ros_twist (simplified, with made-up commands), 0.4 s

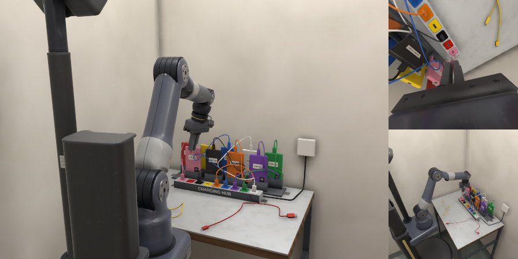R 575 12 184, 0 24 -97, -89 43 11, 7. Base. Camera -804 -391 590, 94 27 -22, 27 -96 -1

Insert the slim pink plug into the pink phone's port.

twist: {linear: {x: 0.151, y: 0.022, z: 0.095}, angular: {x: 0.80, y: -0.48, z: 0.44}}
gripper: {position: 0.000}
cmd_vel: {linear: {x: 0.000, y: 0.000}, angular: {z: 0.000}}
